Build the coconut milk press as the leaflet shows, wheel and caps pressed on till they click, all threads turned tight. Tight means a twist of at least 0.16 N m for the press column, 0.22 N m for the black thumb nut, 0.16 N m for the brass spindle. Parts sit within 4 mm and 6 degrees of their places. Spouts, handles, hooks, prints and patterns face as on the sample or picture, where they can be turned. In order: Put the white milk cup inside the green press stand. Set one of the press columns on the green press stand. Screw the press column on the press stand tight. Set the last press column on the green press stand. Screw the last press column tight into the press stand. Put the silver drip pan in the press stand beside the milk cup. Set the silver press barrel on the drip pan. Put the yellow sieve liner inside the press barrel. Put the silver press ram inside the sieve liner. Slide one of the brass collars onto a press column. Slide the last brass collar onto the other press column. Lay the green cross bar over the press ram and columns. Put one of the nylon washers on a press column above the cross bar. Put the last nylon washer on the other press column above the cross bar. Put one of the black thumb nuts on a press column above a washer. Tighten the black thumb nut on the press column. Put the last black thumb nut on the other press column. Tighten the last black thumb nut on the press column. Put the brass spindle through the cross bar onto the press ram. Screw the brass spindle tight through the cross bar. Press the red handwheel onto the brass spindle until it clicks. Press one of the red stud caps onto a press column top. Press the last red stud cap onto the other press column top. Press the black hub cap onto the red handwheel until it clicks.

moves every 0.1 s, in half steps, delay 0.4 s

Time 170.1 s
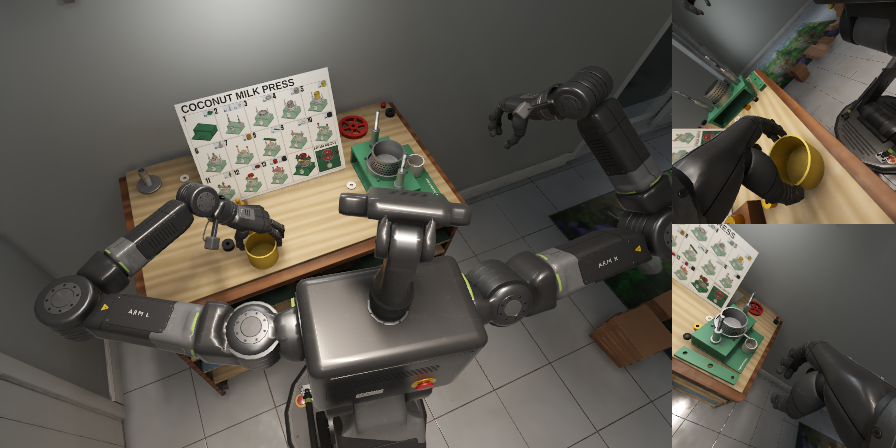C556 R596663422500600500463500593028t515525624i524568625m507568625r490540566l478540559e653659357 L454724386500600500403500478077t515498624i523406626m506407625r490460566l479461560e386672320

Lt501484500r500500497
L500496500i499507501r500500497l501499497
L500492500r500500497
L500484500t500486500l500500498
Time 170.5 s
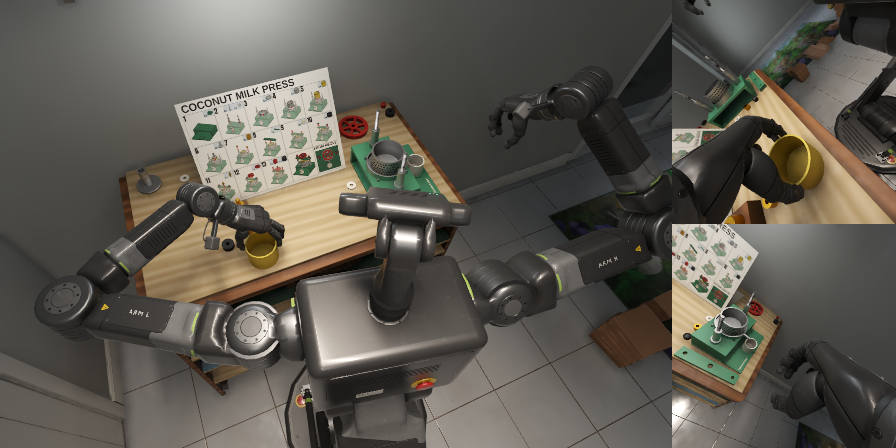C556 R596663422500600500463500593028t515525624i524568625m507568625r490540566l478540559e653659357 L454724386500600500403500478075t515497625i524406626m507407625r490460564l479461558e386672320

L500476500r500500497l500500498
L502464504
L508456510
L523454521500498500500r500499498l500499498
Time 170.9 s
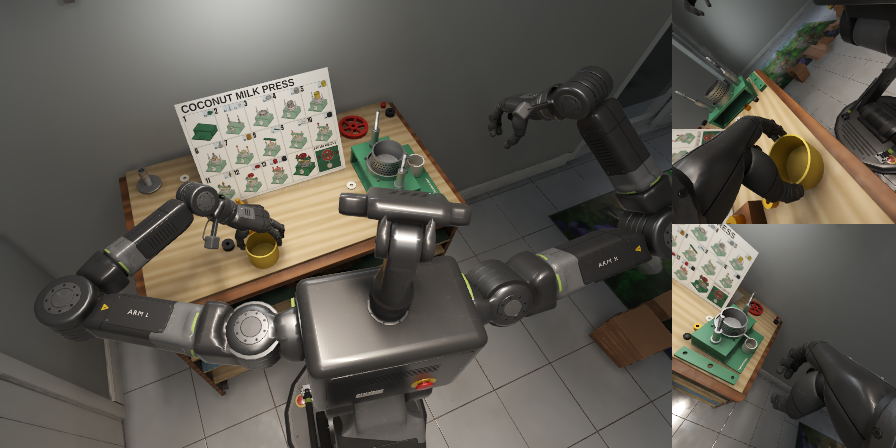C556 R596663422500600500463500593028t515525624i524568625m507568625r490540566l478540559e653659357 L454723386500600500403500478075t515496625i524406626m507407625r490460561l479460555e386672320

L537456532500496500500
L557458546500494500500
L569458556500492500500r499499499l500499499e527470586
L575462561500490500500e536466592
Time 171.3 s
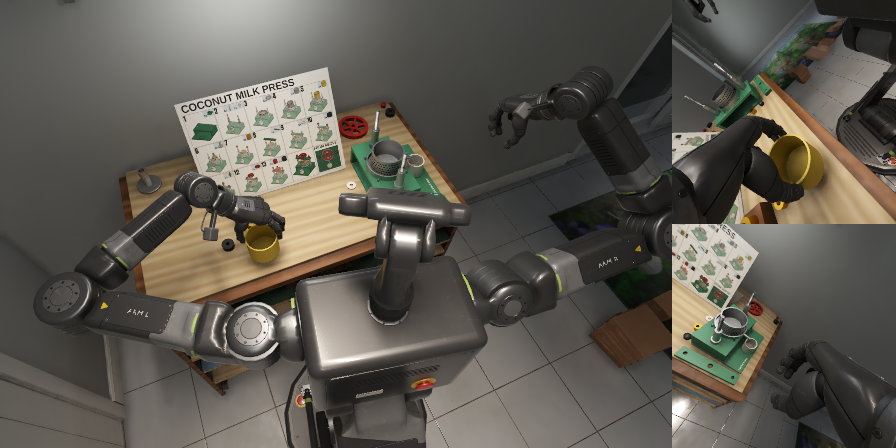C556 R596663422500600500463500593028t515525624i524568625m507568625r490540566l478540559e653659357 L456714388500600500403500477075t515496625i524406626m507407626r490459558l479460553e387670324

L577466562500490500500e540468589
L579468563501490498500r500498499e548474587
L577468562501488498500e554472581
L577468562502488501500e556466573
